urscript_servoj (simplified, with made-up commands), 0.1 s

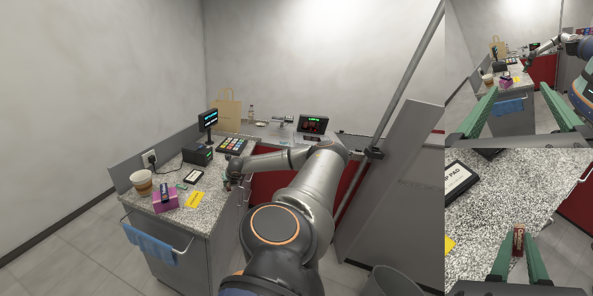R joints 75 115 -100 112 -127 50 71, 276 -644 21, 31 -45 -84, -82 -57 -1, 21. L joints 52 35 -20 96 -56 83 -46, 427 90 312, -14 -98 -17, -99 14 -2, 80. Torso joints 339. Camera 75 -85 529, 34 -82 -45, -92 -38 0
right: servoj([1.3161, 2.0068, -1.7463, 1.9480, -2.2185, 0.8655, 1.2418])
right: rq_move(188)
left: servoj([0.9027, 0.6143, -0.3440, 1.6725, -0.9756, 1.4483, -0.8104])
left: rq_move(0)
set_torso([0.339])

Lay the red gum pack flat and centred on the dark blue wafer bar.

right: rq_move(193)
